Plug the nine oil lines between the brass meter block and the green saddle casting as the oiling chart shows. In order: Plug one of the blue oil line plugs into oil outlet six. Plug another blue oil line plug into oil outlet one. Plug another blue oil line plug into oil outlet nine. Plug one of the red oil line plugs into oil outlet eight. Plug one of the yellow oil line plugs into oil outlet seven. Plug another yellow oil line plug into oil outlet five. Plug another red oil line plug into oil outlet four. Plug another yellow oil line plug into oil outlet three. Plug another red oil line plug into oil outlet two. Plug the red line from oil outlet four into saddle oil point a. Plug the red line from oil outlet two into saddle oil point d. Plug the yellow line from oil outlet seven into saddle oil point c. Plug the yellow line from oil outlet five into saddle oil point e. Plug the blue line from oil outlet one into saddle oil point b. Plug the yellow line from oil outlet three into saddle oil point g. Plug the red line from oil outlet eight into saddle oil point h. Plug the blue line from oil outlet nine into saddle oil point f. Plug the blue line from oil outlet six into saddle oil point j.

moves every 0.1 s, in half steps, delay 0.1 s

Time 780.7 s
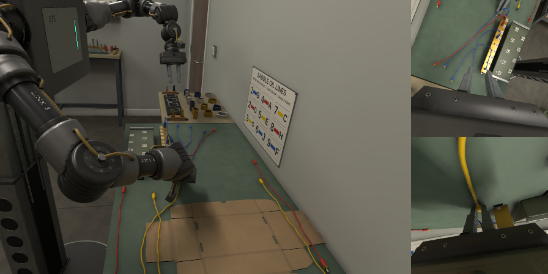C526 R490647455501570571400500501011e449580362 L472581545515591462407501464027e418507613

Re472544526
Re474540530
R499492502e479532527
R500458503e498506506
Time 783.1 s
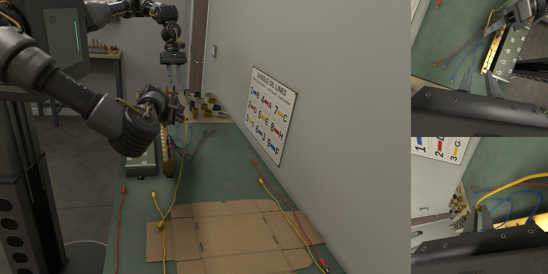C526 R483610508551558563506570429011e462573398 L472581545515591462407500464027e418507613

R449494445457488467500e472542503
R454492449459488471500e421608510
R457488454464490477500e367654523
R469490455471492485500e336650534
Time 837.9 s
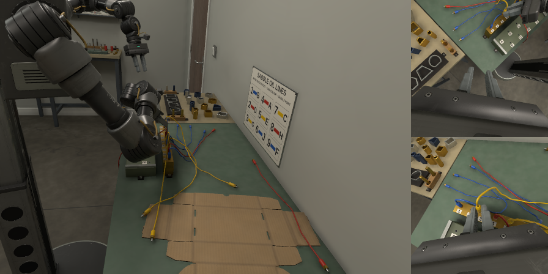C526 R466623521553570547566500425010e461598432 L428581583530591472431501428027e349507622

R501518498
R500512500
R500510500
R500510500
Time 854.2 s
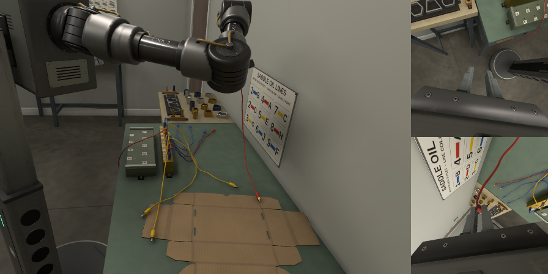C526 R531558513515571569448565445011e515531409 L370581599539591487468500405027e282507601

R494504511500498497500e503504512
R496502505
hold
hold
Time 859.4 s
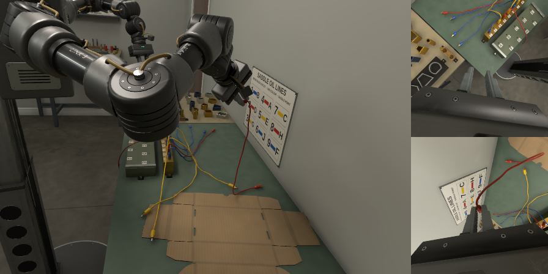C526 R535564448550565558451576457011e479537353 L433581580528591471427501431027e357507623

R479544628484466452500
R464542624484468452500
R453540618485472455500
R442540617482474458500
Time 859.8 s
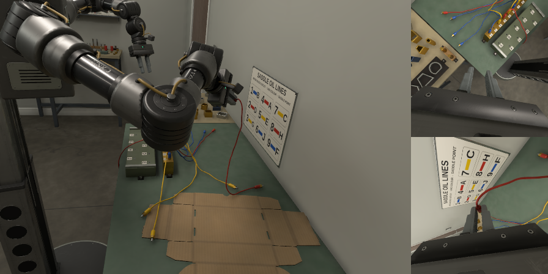C526 R530574476555554563491579440011e486550369 L434581580528591471427501431027e357507623

R432540612481476460500e503562584
R423540602480480461500e497560582
R413540592477482464500e490562584
R402540580473482469500
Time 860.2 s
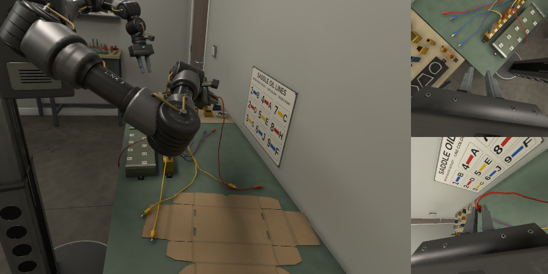C526 R515583499560547565524567429011e487564387 L434581580528591471427500431027e357507623

R392542570469482471500
R384542557466482476500
R379542547462482480500
R377542533461484485500e361644597
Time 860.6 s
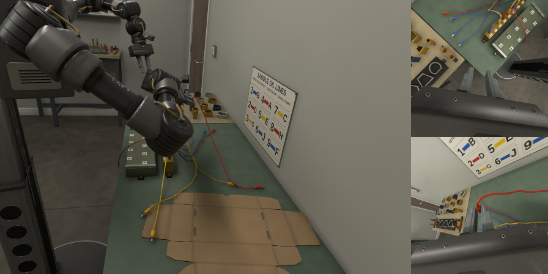C526 R491592514560551562546541421011e483577408 L434581580528591471427501431027e357507623

R376542519459482488500e363610578
R371536509456478491500
R374542503457476494500
R411554507467482497500
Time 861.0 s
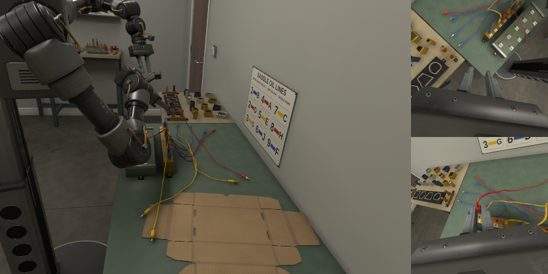C526 R463601518556564552560512421011e452603426 L433581580528591471427500431027e357507623

R455566515478488498500
R486558517489494501500
R503536510
R505518504
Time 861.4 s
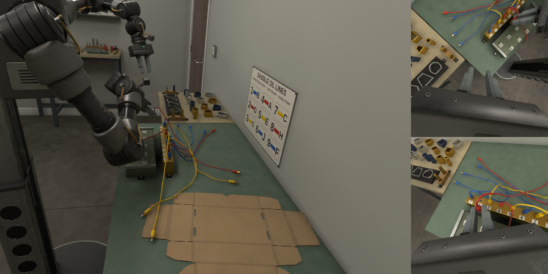C526 R454613521553571546566500425011e446605432 L434581580528591471427500431027e357507623

R502510501
hold
hold
hold
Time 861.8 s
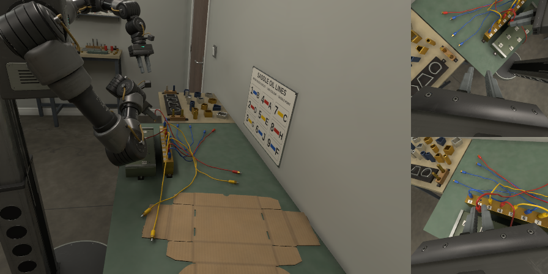C526 R454615521553571547566500425011e448604431 L433581580528591471427501431027e357507623

hold
hold
hold
hold
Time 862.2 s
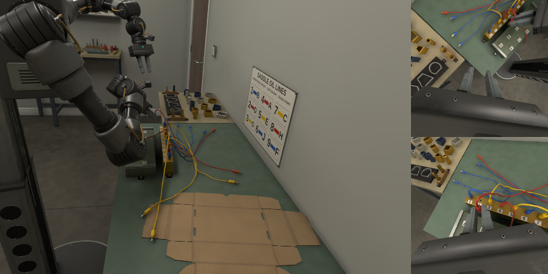C526 R454615521553571547566500425011e448604431 L434581580528591471427500431027e357507623

R500500497
hold
hold
hold
R511500511
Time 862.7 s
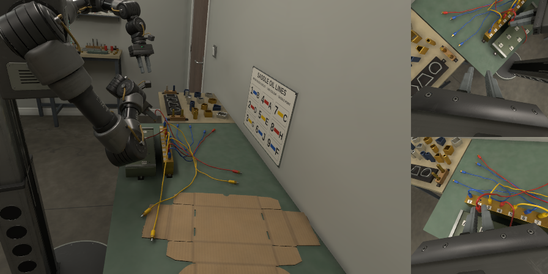C526 R454615521553571547566500425011e448604431 L434581580528591471427500431027e357507623

R526502523
R538506532
R541510535
R533526529
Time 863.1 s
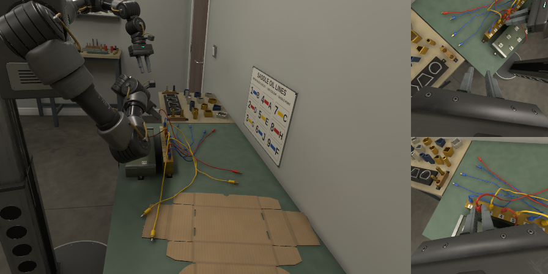C526 R459616525553571547566500425011e452601434 L433581580528591471427501431027e357507623

R519542518
R509544507
R503540500
R500528497
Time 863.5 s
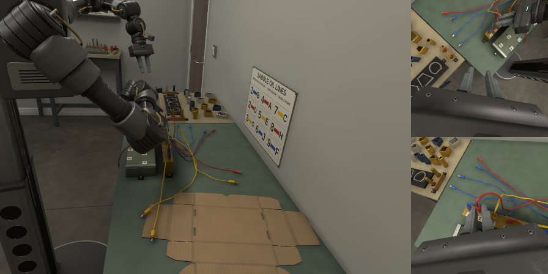C526 R464623530553571547566500425011e463592436 L434581580528591471427501431027e357507623

R501516498
R500512500
R500510500
R498508499
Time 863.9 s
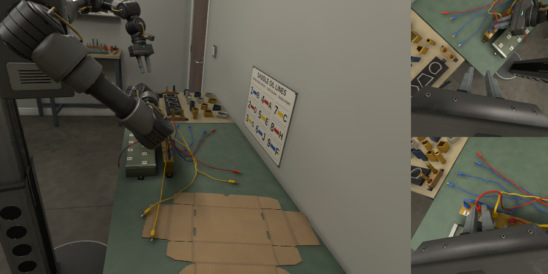C526 R464628530553571547566500425011e467589437 L433581580528591471427501431027e357507623

R498506499
hold
hold
R498504499
R498508499
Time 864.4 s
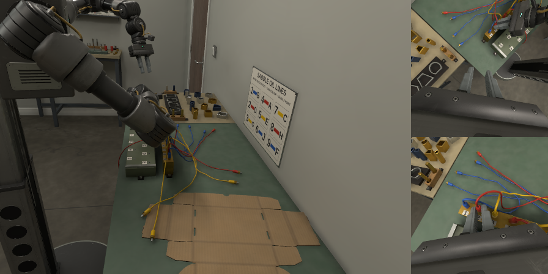C526 R465629530553570547566500425011e469587437 L434581580528591471427501431027e357507623

R498512499
R498514499
R498516499
R498518499
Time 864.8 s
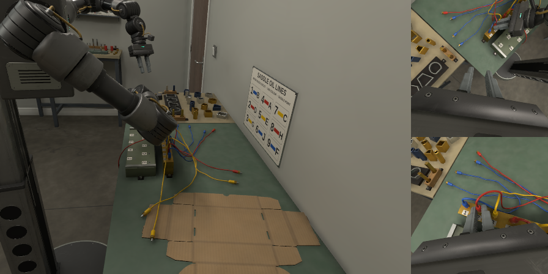C526 R464630530554570547566500425011e470586438 L433581580528591471427501431027e357507623

R498520499
R498522499
R500520497
R500524497
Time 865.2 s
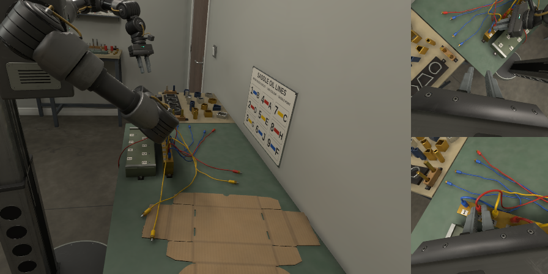C526 R464631530554570547566500425011e471584438 L433581580528591471427501431027e357507623

R500528497
R502502501499500502500
R500500500496498502500
R500500500498500503500
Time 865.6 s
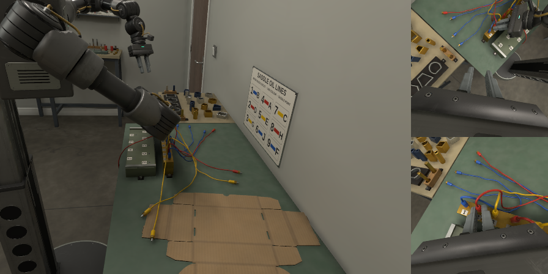C526 R464631530554569548566500425011e472583439 L433581580528591471427501431027e357507623

hold
hold
hold
R500500497497498500500
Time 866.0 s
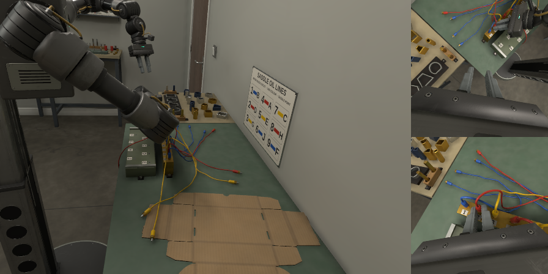C526 R464631530554570547566500425011e471584438 L433581580528591471427501431027e357507623

hold
R500498497499500502500
hold
hold
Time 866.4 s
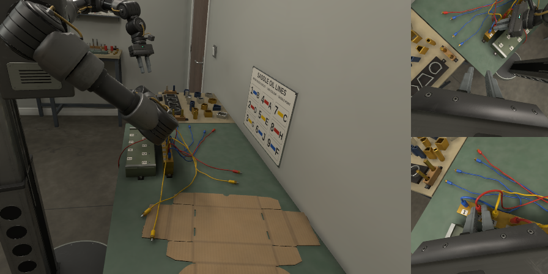C526 R465631530553571547567500425011e470586438 L434581580528591470427500431027e357507623

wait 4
R498500499500500500510
R498500499500500500508
hold
hold
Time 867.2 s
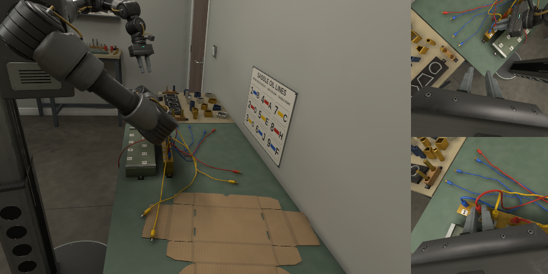C526 R464631530553571547567500425016e470585438 L434581580528591471427501431027e357507623

R500498500
R489480491
R476454479500500500505
R473426476
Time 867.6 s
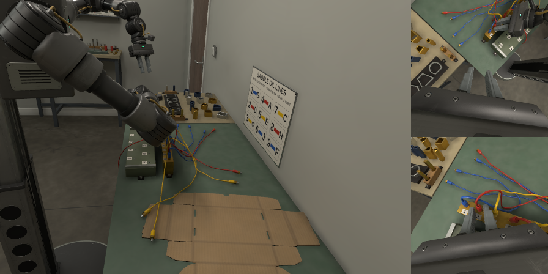C526 R464629529552571547567500425019e468588437 L434581580528591470427500431027e357507623

R481406482501500498508
R491414488
R498432496500502497500
R502462501
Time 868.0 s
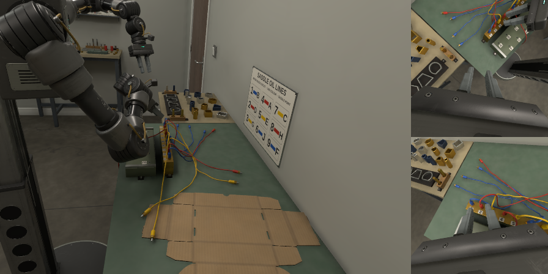C526 R459612525552571548567501426027e447604435 L433581579528591471427501431027e357507623

R502486501
hold
hold
hold
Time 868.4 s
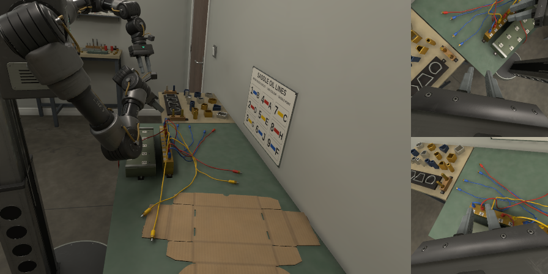C526 R459607525553571547566500425027e442605437 L434581580528591470427500431027e357507623

B494500500
B482500500
R497498498 B469500500
B458500500
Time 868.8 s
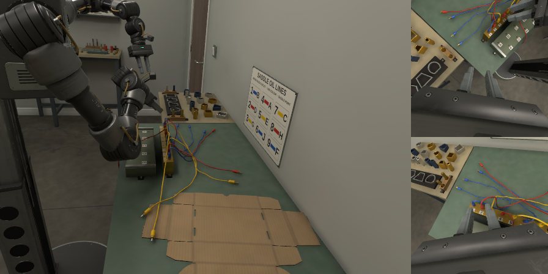C526 R457608524553571547566500425027e439605436 L432582579528591470427500431027e354507621

B448500500
R492496497500500500500 B441500499
B440500499
B443500499
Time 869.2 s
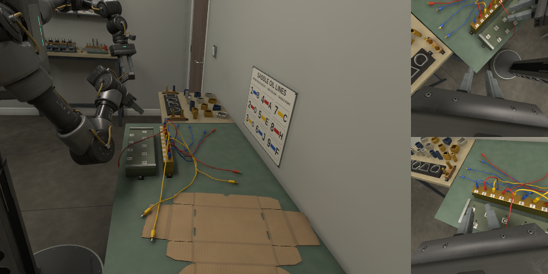C526 R436607515553571547566500425027e419605427 L410581570528591471427501432027e334507613

B451500500
B459500500
B473500500
B486500500
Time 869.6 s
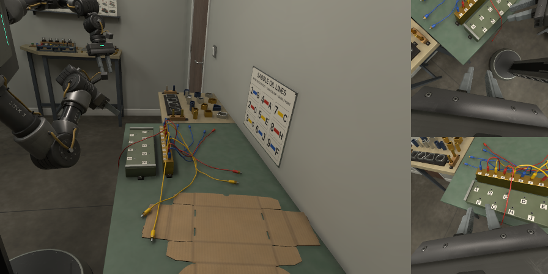C526 R415606506553570547566500425027e399605418 L390581561529591471427501432027e314507604

hold
hold
hold
hold
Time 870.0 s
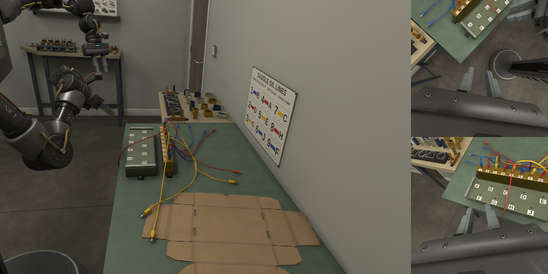C526 R413607505553571547566500425027e396605417 L387581560528591471427501432027e311507603

hold
hold
hold
hold
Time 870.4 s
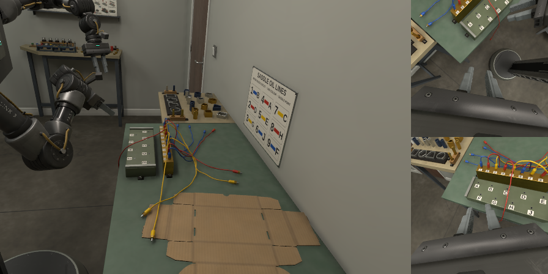C526 R413607505553571547566500425027e396605417 L387581559528591471427501432027e311507603

R502504501 L502504501
R500512500e500512500 L498512499e500512500
R498528499e499530502 L498528499e500530500
R498542499e501542498 L498542499e500542500
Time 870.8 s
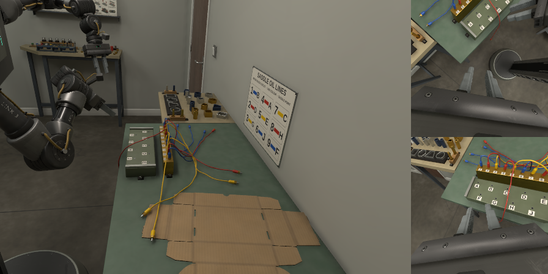C526 R413608505553571547566500425027e396606417 L387582560528591470427500432027e311508603

R500548500e505542497 L502548501e500546500
R503546500e504542498 L503546500e500544500
R502536501e495544503 L501536498e500540500
R498518499e491532505 L498518499e498524499
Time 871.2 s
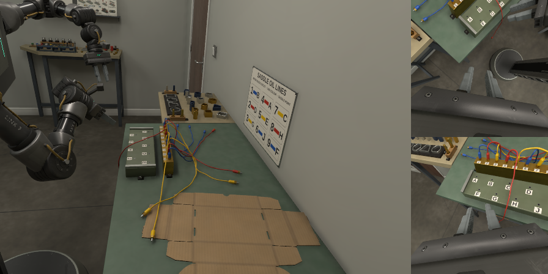C526 R413618505553571547566500425027e397615416 L387593560528591470427500432027e311518603

hold
hold
hold
hold
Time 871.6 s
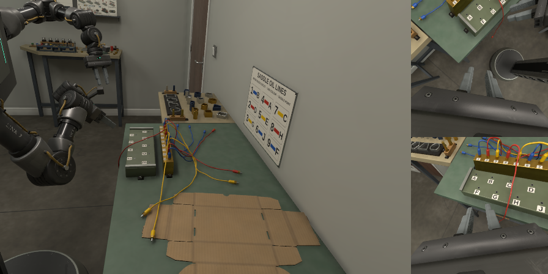C526 R413620505553571547566500425027e395619417 L387595560528591470427501432027e311520603

R500506497
R493524479500506500500
R488546457500514500500
R484564439499518502500
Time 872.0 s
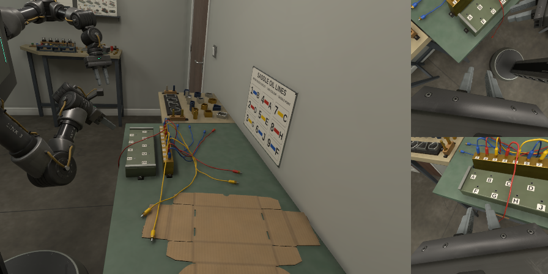C526 R412623503554571546565500424027e397619415 L387595560528591470427500432027e311521603

R481578430499522502500
R480588431500522500500
R482592438500520500500
R487602452500516500500
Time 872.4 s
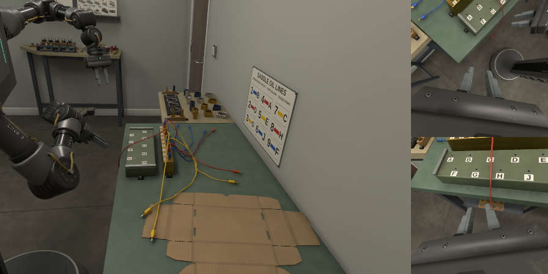C526 R408639489560571537553500415027e405618405 L387595559528591471427501432027e311521603

R493608469499510502500
R498612486
R500612497
R503616500499502502500
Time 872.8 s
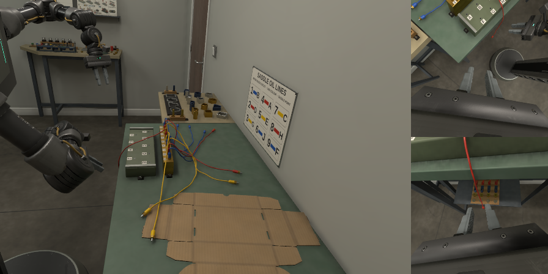C526 R407662482563570532545500411027e415610409 L387595559528591471427501432027e311521603

R506616499
R506614499
R504610498
R504592498e455516531
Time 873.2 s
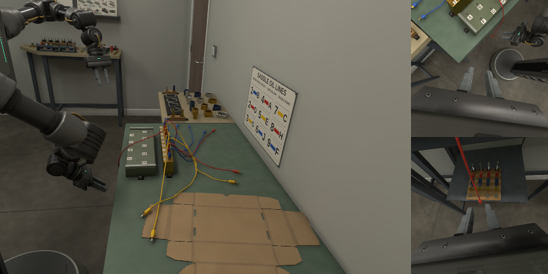C526 R408688482564570532544500410027e416599431 L387595560528591471427501432027e311520603

R503574500e463526504
R501548498e475522496
R498528499e487514495
R497514500e495508493
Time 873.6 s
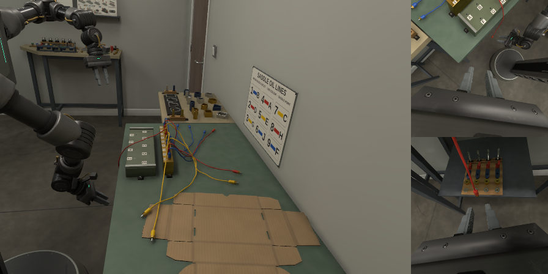C526 R409704482564570531544500410027e408603435 L387595560528591471427501432027e311520603

R498506499e498506493
hold
R500502497
hold
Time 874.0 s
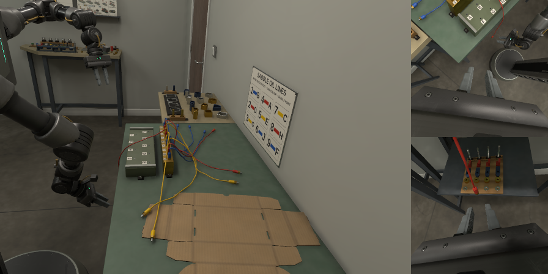C526 R409706482563571531545500410027e407605434 L387595560528591470427501432027e311520603

R500500500
R502500501
R511504506e501502496
R520508513e501506493
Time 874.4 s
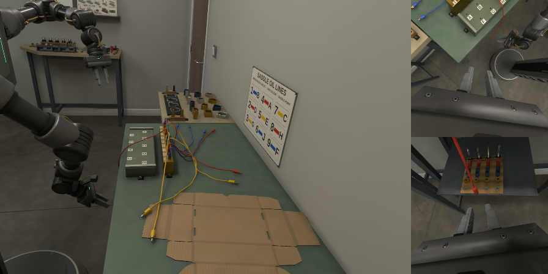C526 R409706483563571531545500411027e406605434 L387595560528591470427500432027e311520603

R528510517e498506493
R534510519e497506495
R535508517e498506493
R527504514e501504493
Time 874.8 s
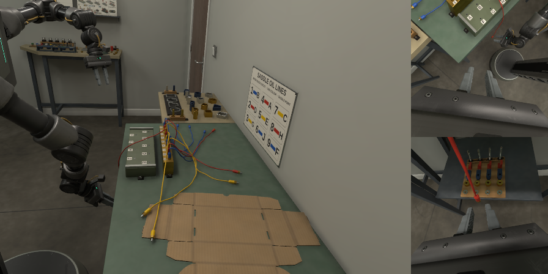C526 R416709486563571531545500410027e406606433 L387595560528591470427501432027e311520603

R521500512e501504493
R515500510e502504494
R509500505e501504496
R504500501e499502494
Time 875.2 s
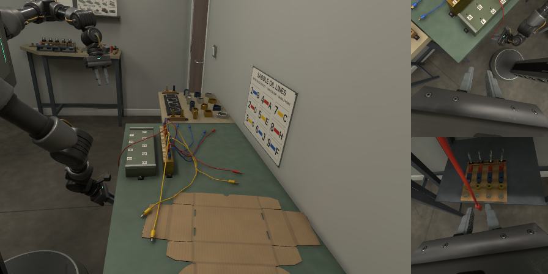C526 R420709489563571531545500410027e406607431 L387595560528591470427500432027e311521603

R503500500e498502496
hold
hold
R500500500500500500473
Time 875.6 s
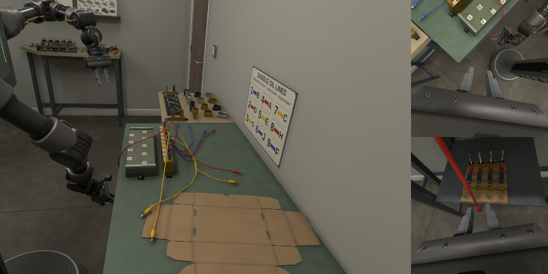C526 R421709489563571531545500411027e406607430 L387595560528591470427501432027e311520603

hold
hold
hold
hold
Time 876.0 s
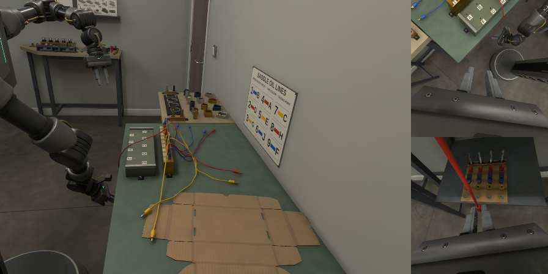C526 R421709489563571531545500411011e406607430 L387595560528591470427501432027e311520603

hold
R477482500e509502489
R452462500e517498485
R439444503e520492490
R438428508e521490493
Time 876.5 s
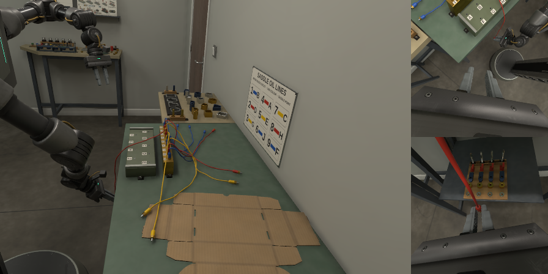C526 R414704489563571531545500411011e408607428 L387595560528591470427500432027e311520603

R451412510
R470404512
R485400513
R493396515501500498500
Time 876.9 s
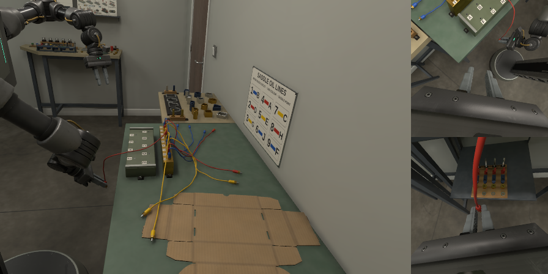C526 R404684491563571531545500411011e413605425 L387595560528591470427500432027e311521603

R498394516
R499394517
R501394518500498500500
R502396520500496500500
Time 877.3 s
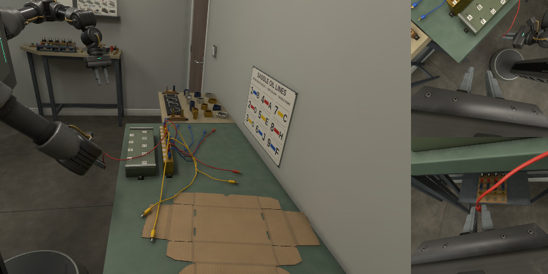C526 R404661495562571532545500411011e416605419 L387595560528591470427500432027e311521603

R506400525500492500500e489512491
R509398530497488500500e484512498
R514400534499482502500e474518500
R517404536499480502500e466522504
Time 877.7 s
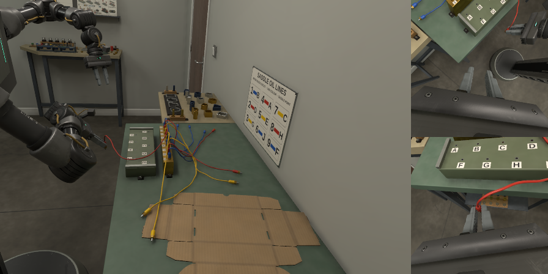C526 R405639500559573535552500414011e413609416 L387595560528591470427500432027e311521603

R517414534499480502500e465520513
R515426530499482502500
R513444523500486500500
R509460515500490500500
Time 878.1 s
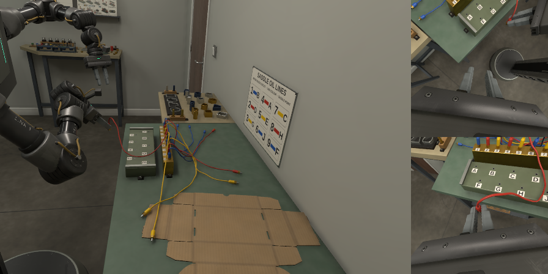C526 R409622507552575542563500423011e404614418 L387595560528591470427500432027e311521603

R505474509501494498500
R503486505
R503494502500498500500
hold
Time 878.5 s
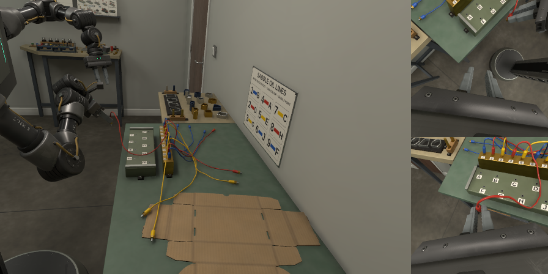C526 R410618509550574544566500425011e402615420 L387595560528591470427501432027e311521603

hold
R498500499
hold
hold
R500490500e500488500 L500490500e500490500
